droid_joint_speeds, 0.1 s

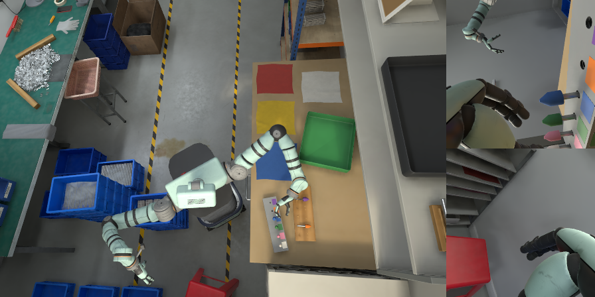R joints 143 136 -82 127 137 -108 58, 378 -424 197, 0 0 -100, 100 0 0, 81, tips 13 -10 103, 18 89 104, 3 90 105. L joints 66 128 -67 121 5 58 -2, 466 320 108, 73 -39 -56, 28 92 -27, 33, tips 13 -17 104, 18 -62 106, 4 -62 106. Torso joints 93. Base. Camera 565 115 1592, -38 7 -92, 47 87 -13

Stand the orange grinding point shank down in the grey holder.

[0.00, 0.00, 0.00, 0.00, 0.00, 0.00, 0.00, 0.00, 0.000, 0.000, 0.000, 0.000, 0.000, 0.000, 0.000, 0.000, 0.000, -0.21, 0.00, 0.30, -0.10, 0.02, -0.27, 0.80, 0.59, 0.000, 0.000, 0.000, 0.000, 0.000, 0.000, 0.000, 0.000, 0.000, 0.000, 0.000, 0.000, 0.00]
